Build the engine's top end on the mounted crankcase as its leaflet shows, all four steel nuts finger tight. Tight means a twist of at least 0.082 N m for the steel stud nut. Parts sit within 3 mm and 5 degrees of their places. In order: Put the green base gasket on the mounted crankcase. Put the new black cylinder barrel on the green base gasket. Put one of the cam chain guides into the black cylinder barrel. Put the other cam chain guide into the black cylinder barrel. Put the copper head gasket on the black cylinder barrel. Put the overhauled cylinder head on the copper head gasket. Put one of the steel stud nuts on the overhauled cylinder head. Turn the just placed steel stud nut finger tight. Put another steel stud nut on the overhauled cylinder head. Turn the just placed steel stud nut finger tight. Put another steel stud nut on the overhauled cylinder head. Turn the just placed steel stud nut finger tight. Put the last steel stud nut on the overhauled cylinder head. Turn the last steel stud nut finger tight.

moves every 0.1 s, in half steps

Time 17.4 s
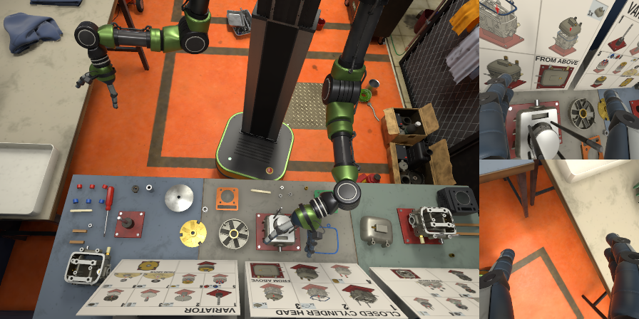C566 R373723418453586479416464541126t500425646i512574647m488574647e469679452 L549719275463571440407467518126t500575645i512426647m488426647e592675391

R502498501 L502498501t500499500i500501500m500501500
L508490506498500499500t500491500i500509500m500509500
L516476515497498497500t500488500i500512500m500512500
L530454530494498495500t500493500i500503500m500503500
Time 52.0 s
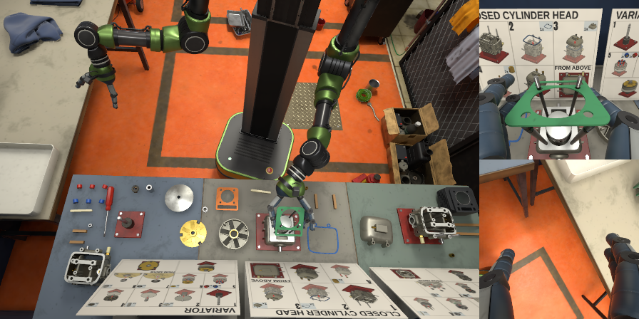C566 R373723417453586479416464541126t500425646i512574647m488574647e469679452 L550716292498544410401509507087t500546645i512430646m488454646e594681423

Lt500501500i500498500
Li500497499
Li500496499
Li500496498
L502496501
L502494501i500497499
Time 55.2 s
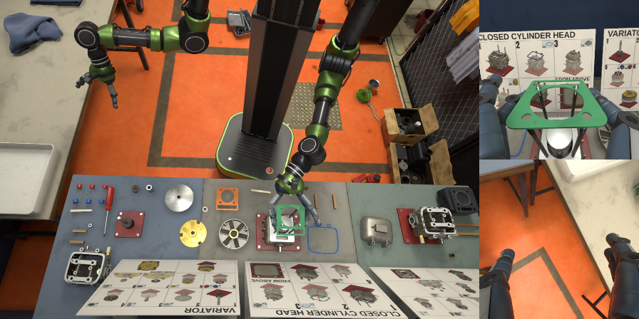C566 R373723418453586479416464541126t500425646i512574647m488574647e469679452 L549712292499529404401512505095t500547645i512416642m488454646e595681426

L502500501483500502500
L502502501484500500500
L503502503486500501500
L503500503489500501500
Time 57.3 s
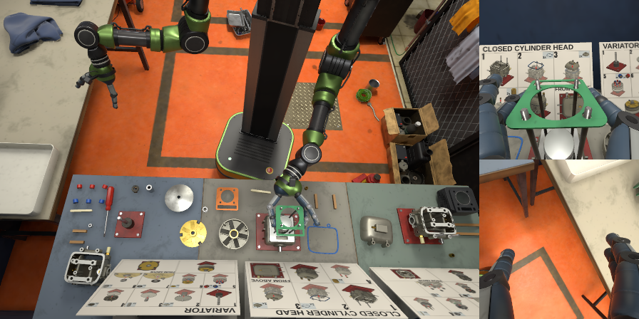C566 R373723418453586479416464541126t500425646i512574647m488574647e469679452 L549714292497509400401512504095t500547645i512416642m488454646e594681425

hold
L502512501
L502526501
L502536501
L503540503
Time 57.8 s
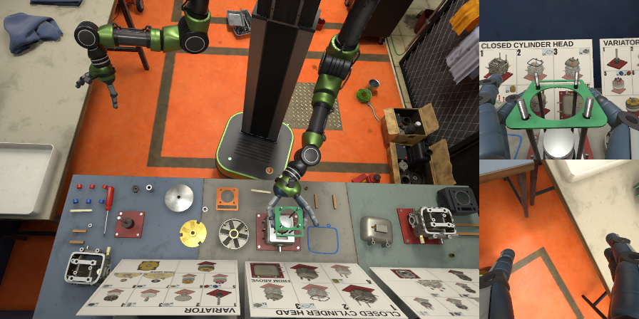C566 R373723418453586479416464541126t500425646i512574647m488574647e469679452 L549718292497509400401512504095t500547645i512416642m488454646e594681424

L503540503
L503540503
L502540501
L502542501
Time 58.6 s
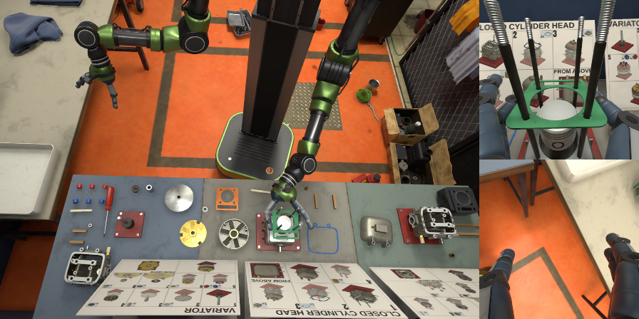C566 R373723418453586479416464541126t500425646i512574647m488574647e469679452 L549732292497509400401512504095t500547645i512416642m488454646e592681417

L502532501
L502532501
L502532501
L502530501
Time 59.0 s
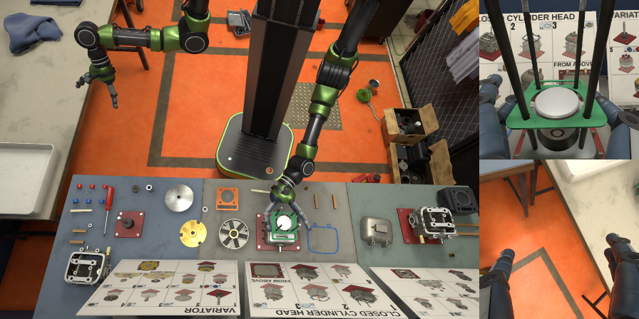C566 R373723418453586479416464541126t500425646i512574647m488574647e469679452 L549738292497509400401512504095t500547645i512416642m488454646e591680413

L503528503
L503524503
L503520500
L503516500
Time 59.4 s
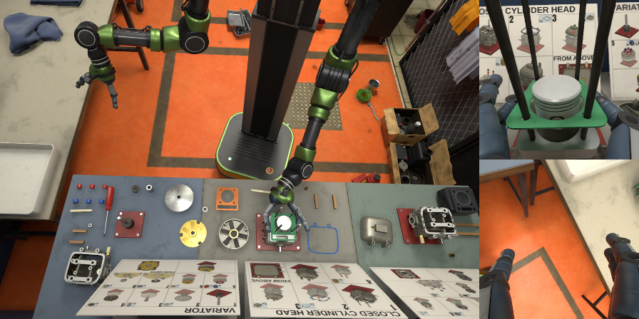C566 R373723418453586479416464541126t500425646i512574647m488574647e469679452 L549743292497509400401512504095t500547645i512416642m488454646e589680410

L502510501
hold
hold
hold
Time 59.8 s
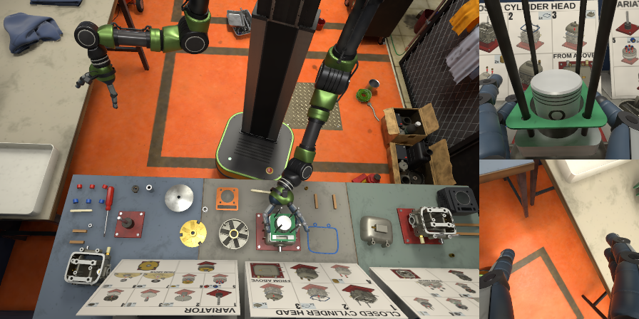C566 R373723418453586479416464541126t500425646i512574647m488574647e469679452 L549744292497509400401512504095t500547645i512416642m488454646e589680408

Lt500511500i500518505m500489500
Lt500519500m500481500
Lt500525500i500507503m500474500
Lt500516501i500497501m500482500
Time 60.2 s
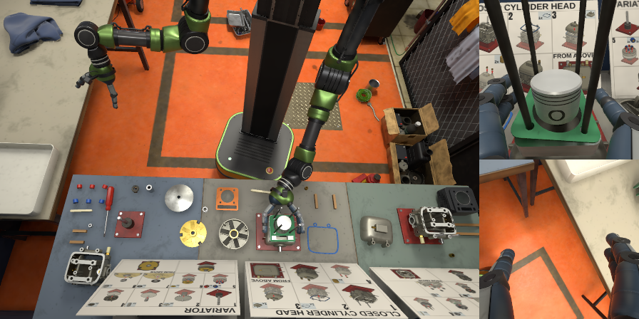C566 R373723418453586479416464541126t500425646i512574647m488574647e469679452 L549744292497509400401512504114t500565646i512431646m488436647e589680408

Lt500510499
Lm500498500
hold
Lt500501500
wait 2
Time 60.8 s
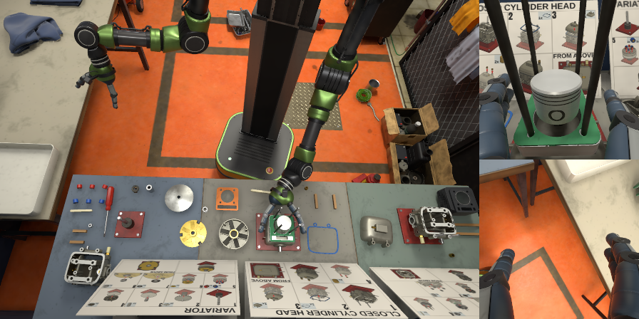C566 R373723418453586479416464541126t500425646i512574647m488574647e469679452 L549744292497509400401512504126t500575645i512426647m488426647e589680408

L502498504
L503498518
L504494537
L507488560504500501500
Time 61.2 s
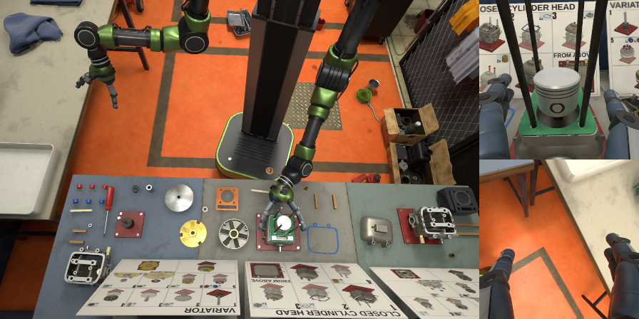C566 R373723417453586479416464541126t500425646i512574647m488574647e469679452 L549744295497509400401512504126t500575645i512426647m488426647e590680411

L512478580509500502500
L521462595517500501500
L528450601523498501500
L541442595527498502500
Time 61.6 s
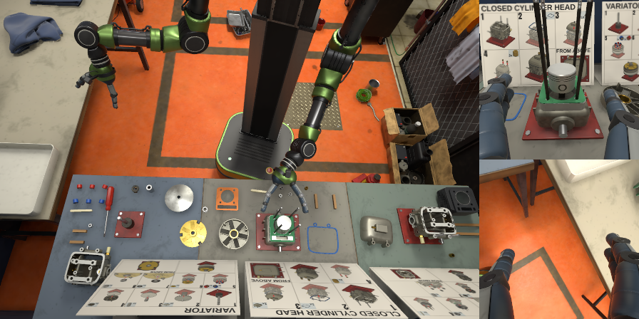C566 R373723418453586479416464541126t500425646i512574647m488574647e469679452 L552738312497521402401511505126t500575645i512426647m488426647e597680431

L554442586530496504500
L574442571535496505500
L595446557542494503500
L605454545544494503500
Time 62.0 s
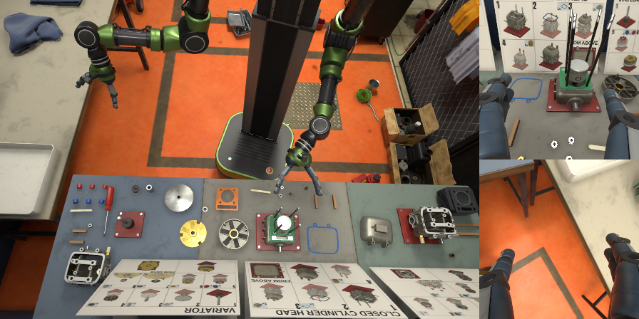C566 R373723418453586479416464541126t500425646i512574647m488574647e469679452 L565728324498541409400507505126t500575645i512426647m488426647e601676452

L584470530536494501500
L549486517
hold
hold
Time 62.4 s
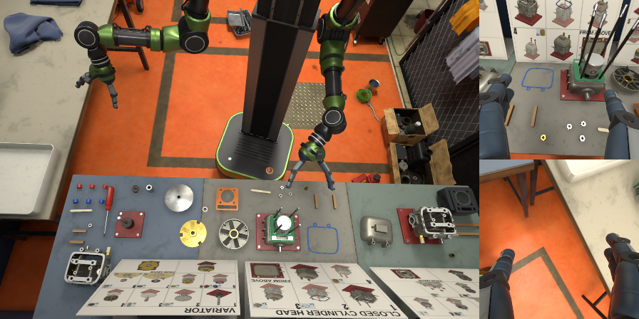C566 R373723418453586479416464541126t500425646i512574647m488574647e469679452 L573726327500552414400506504126t500575645i512426647m488426647e595674457

hold
hold
L502500501 B500501500
B500507500
B499519500
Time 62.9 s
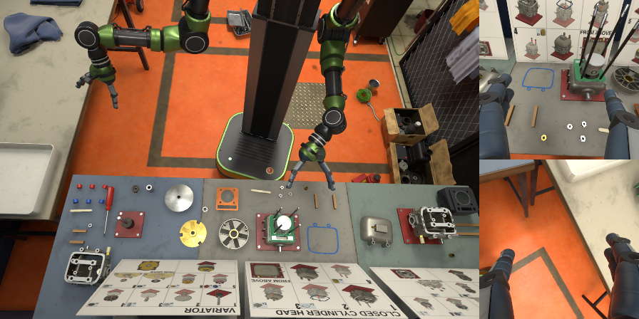C566 R374724417454586479416464541126t500425646i512574647m488574647e470679452 L574726327500552414400506504126t500575645i512426647m488426647e596674457

B498533500
B497545500
B496554501
B496560501
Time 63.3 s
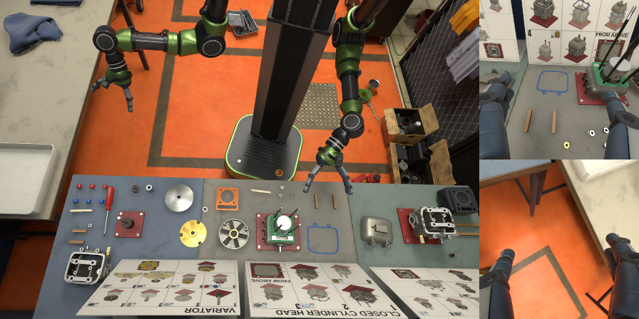C566 R392723413453586479416464540126t500425646i512574647m488574647e488679447 L592726322500552414400506504126t500575645i512426647m488426647e613674453

B496562501
B496559500
B496553500
B497545501
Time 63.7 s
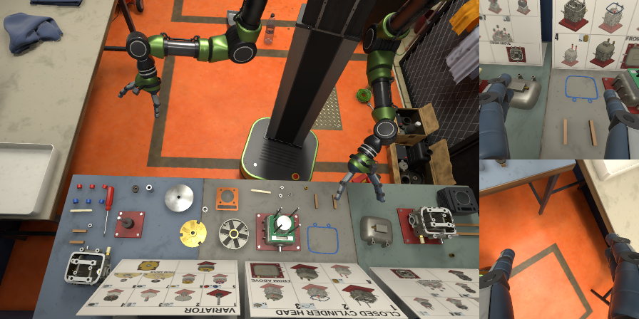C566 R418723406453586479416464540126t500425646i512574647m488574647e513679441 L618726316500552414400506504126t500575645i512426647m488426647e639674447

B498535501
B499522500
hold
hold
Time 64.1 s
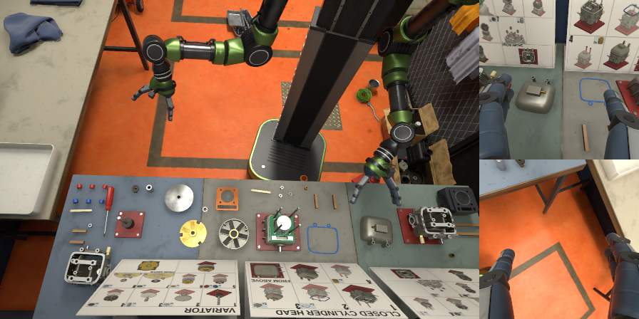C566 R429722404453586479416464540126t500425646i512574647m488574647e523679439 L629726314500552414400505504126t500575645i512426647m488426647e649674444

hold
hold
hold
hold
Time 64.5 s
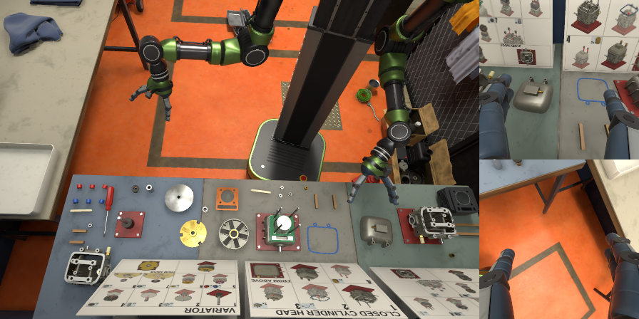C566 R426724404454586479416464540126t500425646i512574647m488574647e522679439 L626726314500552414400506503126t500575645i512426647m488426647e649674444

hold
hold
hold
L500498500
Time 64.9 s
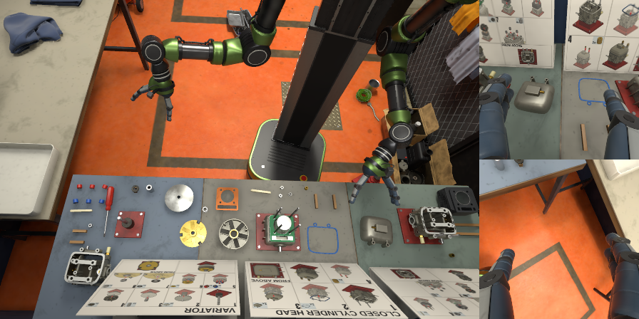C566 R428723404453586479416464540126t500425646i512574647m488574647e523679439 L628726314500552414400506503126t500575645i512426647m488426647e649674444

L503494487510500500500
L512490473520498501500
L535486457532498503500
L565484450540496505500
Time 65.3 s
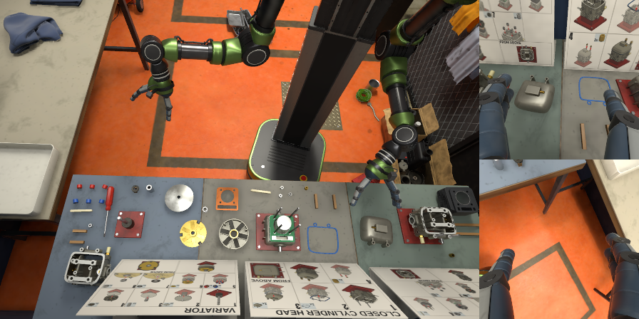C566 R427723404453586479416464540126t500425646i512574647m488574647e523679439 L629725310500559420400505504126t500575645i512426647m488426647e647676439

L601486456540496505500
L629488472537494502500
L647492488532496503500
L652494501526496503500
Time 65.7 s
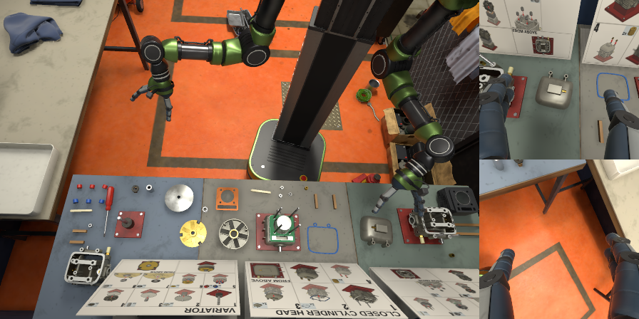C566 R427723404453586479416464540126t500425646i512574647m488574647e523679439 L648723304500576435400501502126t500575645i512426647m488426647e643680424

L653496512522498502500
L652498523516498500500
L650500532511498499500
L647502538
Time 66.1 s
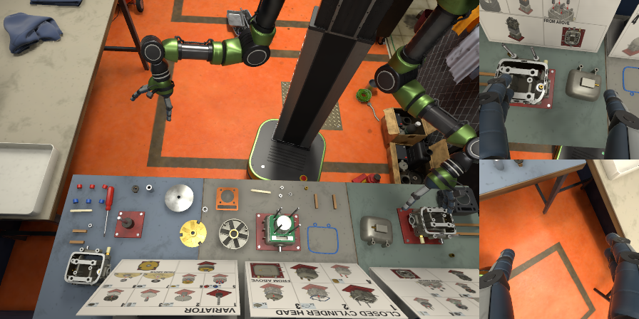C566 R427723404453586479416464540126t500425646i512574647m488574647e523679439 L674723308499582443400500501126t500575645i512426647m488426647e646681412

L643504540506500499500
L640506540506500499500
L639510539506500499500
L639514536504500498500
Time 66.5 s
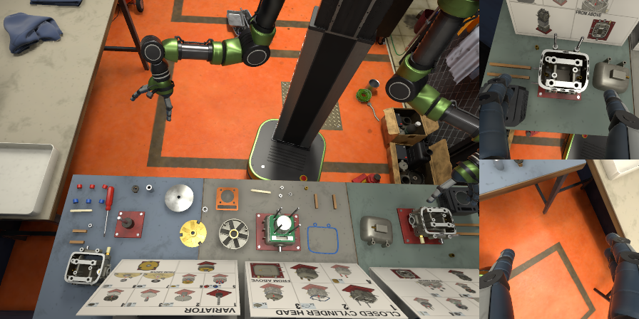C566 R427723404453586479416464540126t500425646i512574647m488574647e523679439 L699724315499584445400499501126t500575645i512426647m488426647e654680403

L634518535504500498500
L628522533507500498500
L615534530507498498500
L599548524507498498500
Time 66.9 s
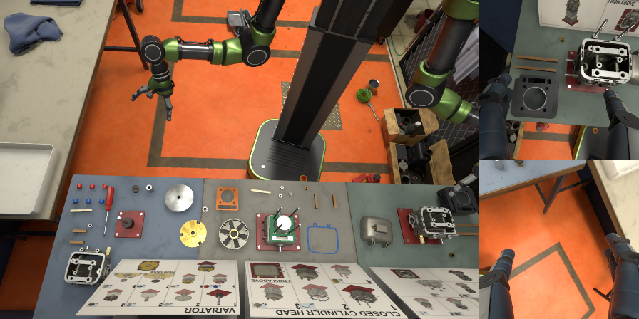C566 R427723404453586479416464540126t500425646i512574647m488574647e523679439 L719727320499585447400500502126t500575645i512426647m488426647e667678396

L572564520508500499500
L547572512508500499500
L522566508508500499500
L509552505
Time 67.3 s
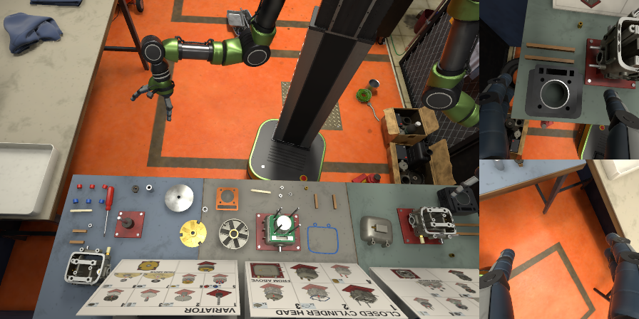C566 R428723404453586479416464540126t500425646i512574647m488574647e523679439 L731740323499587451400499501126t500575645i512426647m488426647e676675392

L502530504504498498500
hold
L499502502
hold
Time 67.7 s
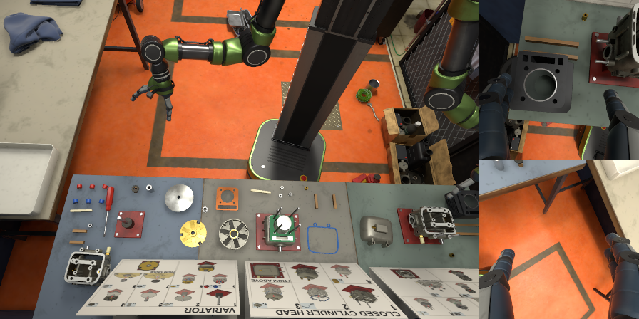C566 R427723404453586479416464540126t500425646i512574647m488574647e523679439 L731744323500588453400500501126t500575645i512426647m488426647e677674392

hold
hold
L517498496500502500500
L532498490
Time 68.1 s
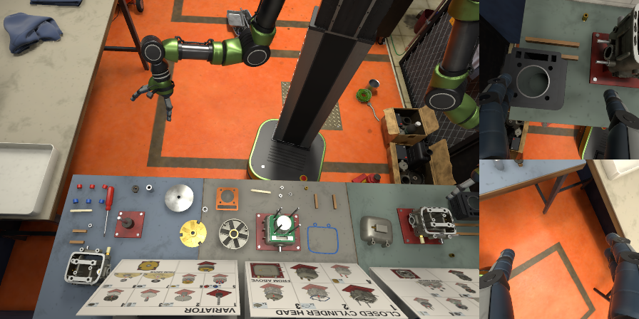C566 R427723404453586479416464540126t500425646i512574647m488574647e523679439 L733744322500588453400500501126t500575645i512426647m488426647e678674392

L549498481500502500500
L557502477500502500500
L552514481
L537528486500502500500
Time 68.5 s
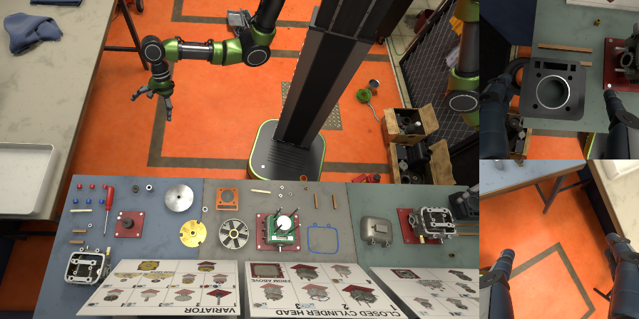C566 R428723404453586479416464540126t500425646i512574647m488574647e523679439 L742745319499588453400500502126t500575645i512426647m488426647e688668386

L518540494
L506544499
L500542503
L500536503
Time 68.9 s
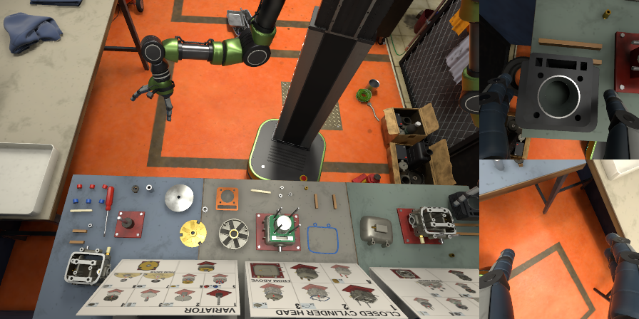C566 R427723404453586479416464540126t500425646i512574647m488574647e523679439 L743753318499588453400500503126t500575645i512426647m488426647e695663382

L500524503
hold
hold
hold
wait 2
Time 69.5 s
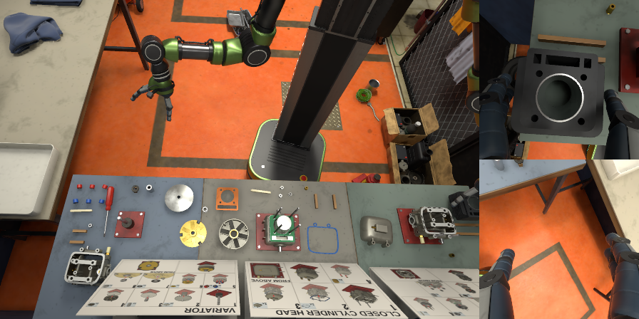C566 R428723404453586479416464540126t500425646i512574647m488574647e523679439 L743756318499588453400500503126t500575645i512426647m488426647e698660380

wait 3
Lt500495500i500505500m500505500
hold
Lt500495500i500504500m500504500
Lt500496500i500504500m500504500
L499498502t500495500i500504500m500504500
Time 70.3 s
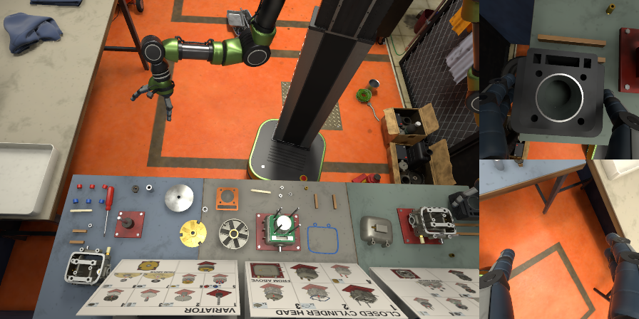C566 R428723404453586479416464540126t500425646i512574647m488574647e523679439 L743756318499588453400500503120t500569646i512432647m488432647e698661380

Lt500501500i500504500m500504500
Lt500502500i500504500m500504500
Li500504500m500504500
Li500500499m500499500
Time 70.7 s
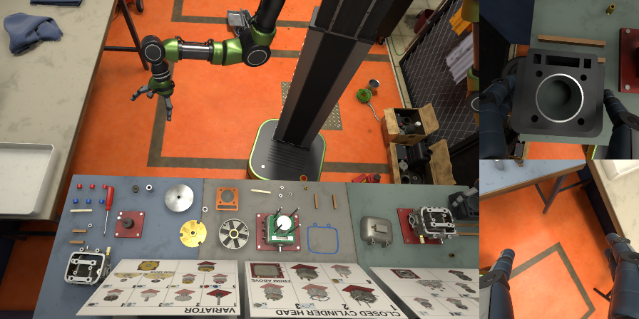C566 R428723404453586479416464540126t500425646i512574647m488574647e523679439 L743755318499588453400500503116t500570645i512436647m488437647e698661380

Lt500487503i500508502m500508502
Lt500473504i500518503m500519503
Lt500463503i500528503m500528502
Lt500466502i500528502m500528502
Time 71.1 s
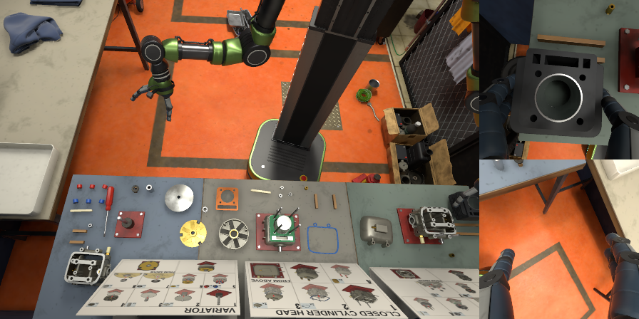C566 R427723404453586479416464540126t500425646i512574647m488574647e523679439 L743755318499588453400500502109t500563647i512437647m488437647e698661381

Lt500467501i500530501m500530501
Lm500531501
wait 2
L503498503
hold
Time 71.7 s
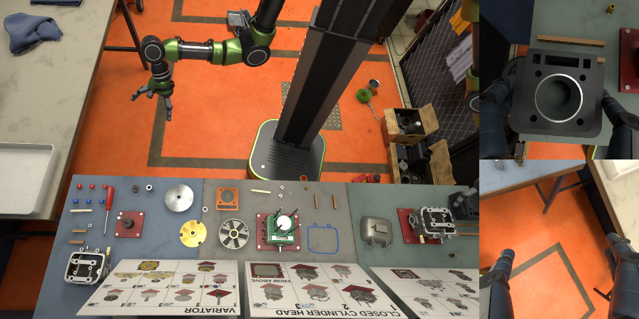C566 R427723404453586479416464540126t500425646i512574647m488574647e523679439 L743756318499588453400500503108t500563646i512438647m488438647e697661381

hold
hold
L503488503
L503480503
L502468501
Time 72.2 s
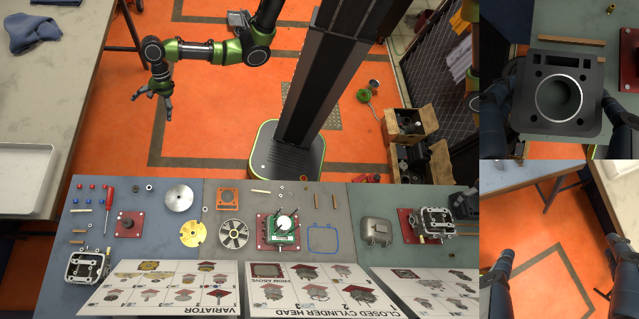C566 R428723404453586479416464540126t500425646i512574647m488574647e523679439 L743755318499589454400500503108t500563646i512438647m488438647e697662381

L502458501
L499452502
L496446507
L498450506
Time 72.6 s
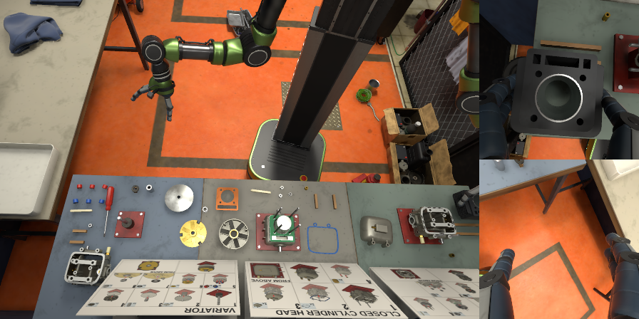C566 R428723404453586479416464540126t500425646i512574647m488574647e523679439 L743749318499588453400500503108t500563646i512438647m488438647e693665383

L498460506
hold
hold
L500488503
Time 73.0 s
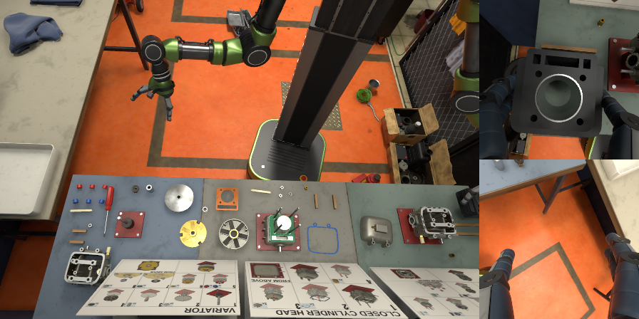C566 R428723404453586479416464540126t500425646i512574647m488574647e523679439 L743746318499588453400500503108t500563646i512438647m488438647e691666384

hold
hold
hold
L496480505500496500500
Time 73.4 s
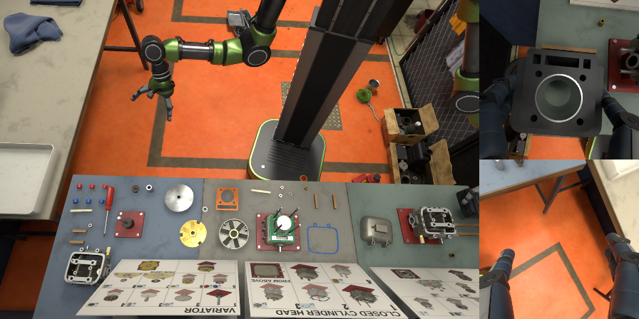C566 R428723404453586479416464540126t500425646i512574647m488574647e523679439 L743745318499588453400500503108t500563646i512438647m488438647e691666385

L495468503500494500500
L492452504500488500500
L488438505498484499500
L484422507498480499500
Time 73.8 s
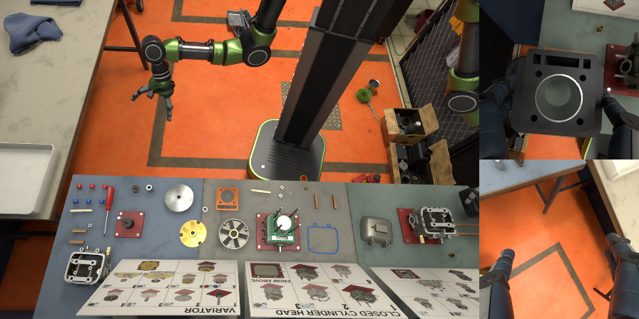C566 R428723404453586479416464540126t500425646i512574647m488574647e523679439 L742740318502589454400500496108t500563646i512438647m488438647e686669387

L479408506498476499500
L468398505501474498500
L452396502500476500500
L430404500500482500500
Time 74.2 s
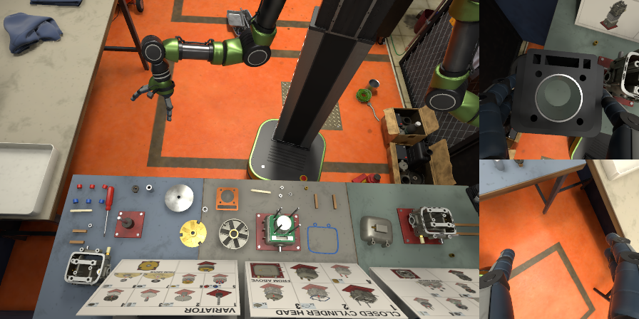C566 R428723404453586479416464540126t500425646i512574647m488574647e523679439 L738725318509589455402501482108t500563646i512438647m488438647e676674392

L412416497498488499500
L396432495
L387444493
L383452492
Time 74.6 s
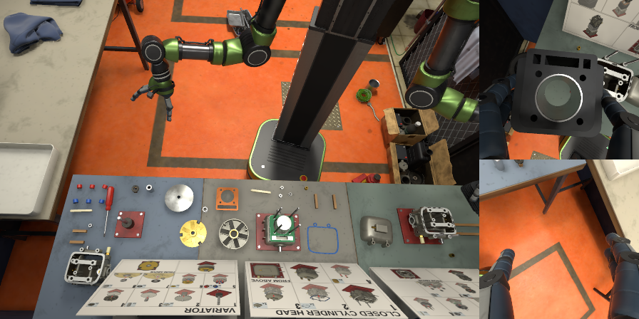C566 R428723404453586479416464540126t500425646i512574647m488574647e523679439 L724715317512589456403501476108t500563646i512438647m488438647e664679397

L383454492
L382456489
L381456488499502502500
L378458485499506502500
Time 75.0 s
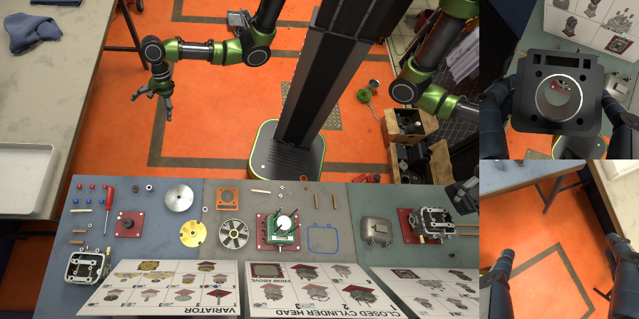C566 R428723404453586479416464540126t500425646i512574647m488574647e523679439 L701708314512589456403501476108t500563646i512438647m488438647e654680403

L375460483499508502500
L373462481499508502500
L373464478499508502500
L373464478499510502500
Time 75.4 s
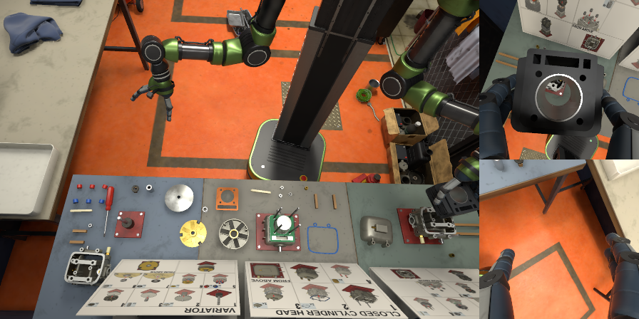C566 R427723404453586479416464540126t500425646i512574647m488574647e523679439 L679702310510589455402501480108t500563646i512438647m488438647e648681408

L374462477499510502500
L373464478499510502500
L373464478497510500500
L374466480499510502500
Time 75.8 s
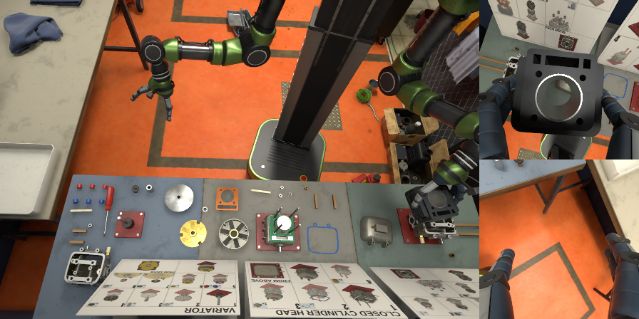C566 R427723404453586479416464540126t500425646i512574647m488574647e523679439 L657698305508589455401501486108t500563646i512438647m488438647e647681410

L374466480499510502500
L376468481499510502500
L376470484499508502500
L378472488499508502500
